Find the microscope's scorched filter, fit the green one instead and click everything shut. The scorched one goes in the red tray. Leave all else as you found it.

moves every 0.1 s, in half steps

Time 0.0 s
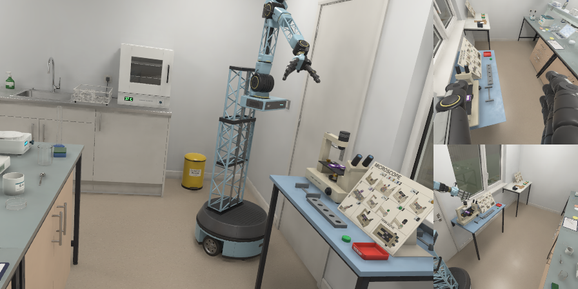C514 R624517760494556418400493503152t500408676i530590678m500590678r470590678e591419909

hold
B500500498
B500500493
B500500486
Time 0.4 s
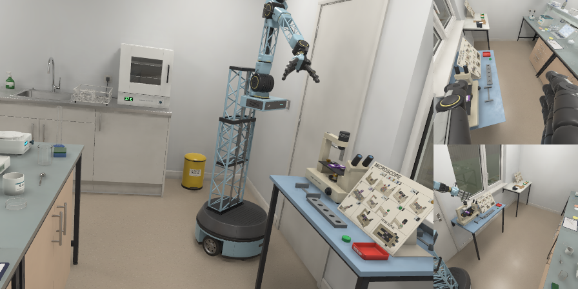C514 R622517759493556418400493504152t500408676i530590678m500590678r470590678e591419909

B500500478
R498500499 B500500471
B500500464
R498500499 B500500457
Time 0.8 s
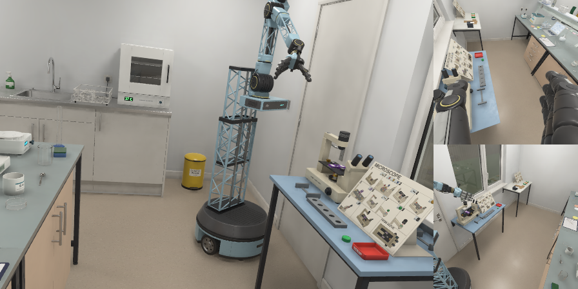C514 R608517756486556419401493512152t500408676i530590678m500590678r470590678e589419908

R498500499 B500500450
B500500444
R498500499 B500500439
B500500434
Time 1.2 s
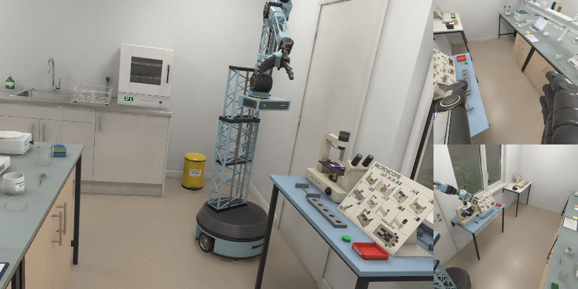C514 R581517753474556422404493528152t500408676i530590678m500590678r470590678e587419906

B500500429
B500500425
R498500500 B500500421
B500500418
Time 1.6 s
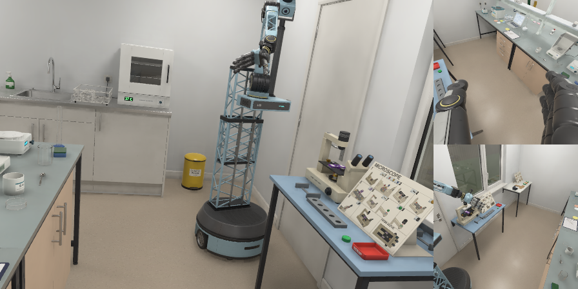C514 R546517756458556429412493547152t500408676i530590678m500590678r470590678e584419905

B500500416
B500500414
B500500413
B500500413
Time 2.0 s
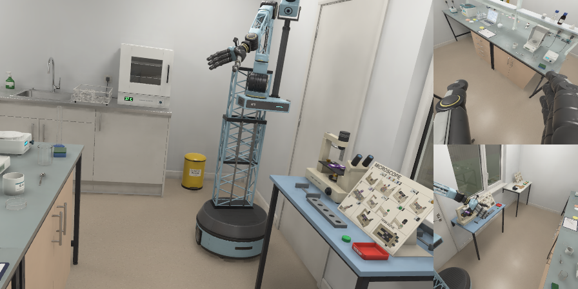C514 R507517769442556441426493566152t500408676i530590678m500590678r470590678e579419904

B500500414
B500500414
B500500416
B500500418
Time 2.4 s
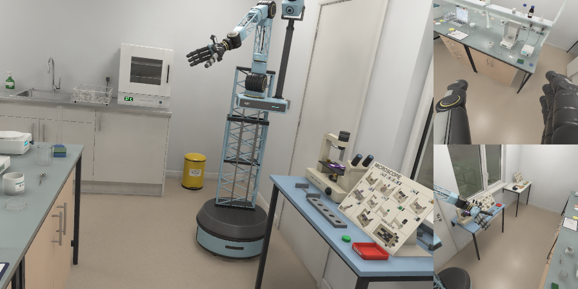C514 R473517789430556456443493582152t500408676i530590678m500590678r470590678e575419904

B500500421
B500500424
B500500429
B500500434
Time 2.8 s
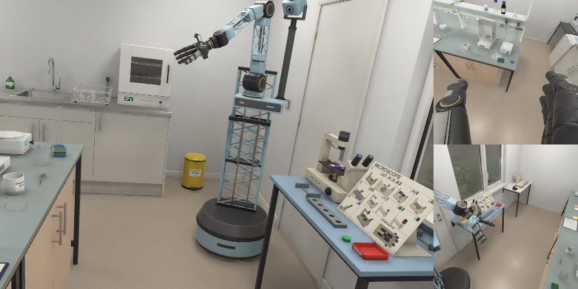C514 R448517814423556471461493592152t500408676i530590678m500590678r470590678e571419905

B500500439
B500500444
R501500499 B500500450
B500500457
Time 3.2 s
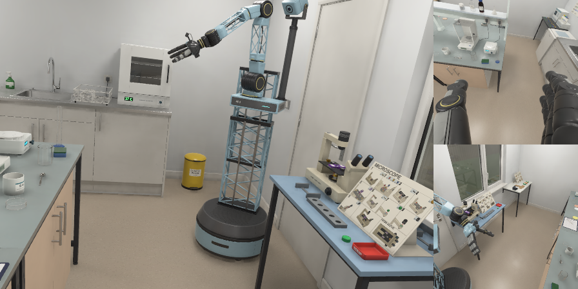C514 R433517834419556483476493597152t500408676i530590678m500590678r470590678e569419906

B500500464
B500500471
R501498498 B500500478
B500500485
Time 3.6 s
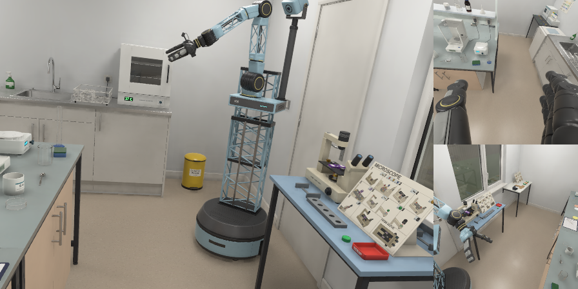C514 R427517846418556490483493598152t500408676i530590678m500590678r470590678e567419907

R502500497
B502500498
B508500500
B515500500
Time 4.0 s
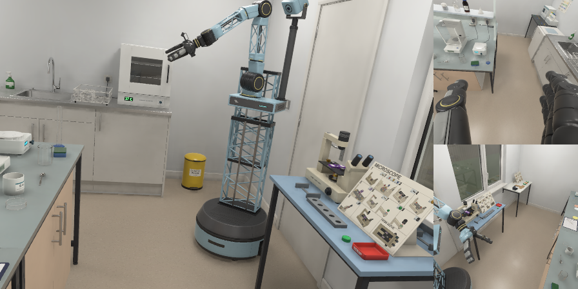C514 R426517845418556490484494599152t500408676i530590678m500590678r470590678e567419906

B523500501
B529500501
B536500501
B542500500
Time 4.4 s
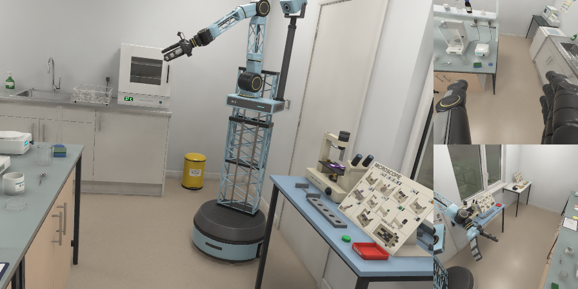C514 R421517834418556490484493598152t500408676i530590678m500590678r470590678e562419896

B549500500
B554500500
B559500501
R500500500 B564500501
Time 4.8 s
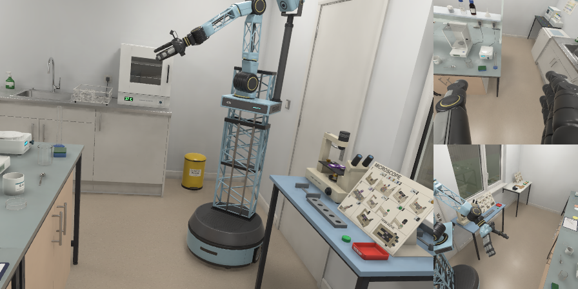C514 R411517814418556490484493598152t500408676i530590678m500590678r470590678e553419877

B569500501
B572500500
B575500500
B577500500
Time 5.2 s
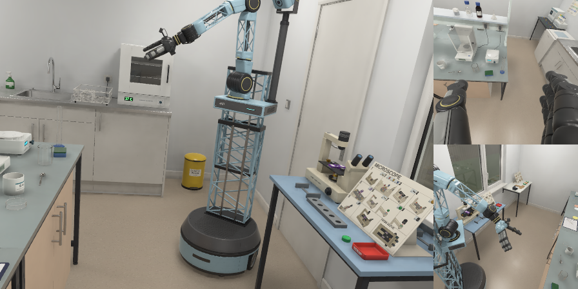C514 R399517788418556490484493598152t500408676i530590678m500590678r470590678e540419852

B579500501
B580500501
B580500501
B580500501
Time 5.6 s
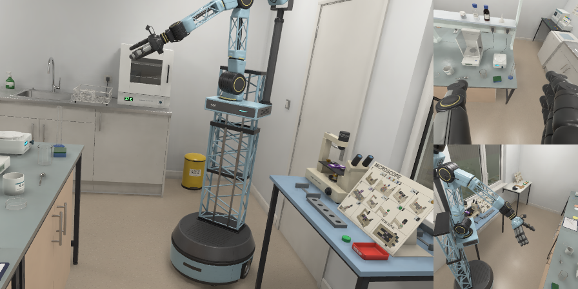C514 R385517759418556490484493598152t500408676i530590678m500590678r470590678e527419823

B579500501
B577500500
B574500500
B571500500
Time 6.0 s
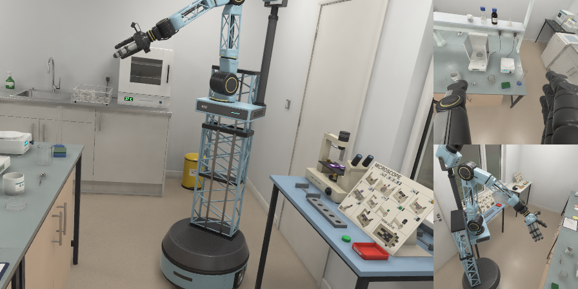C514 R372517731418556490483493598152t500408676i530590678m500590678r470590678e513419796

B568500501
B564500501
B559500501
B554500500
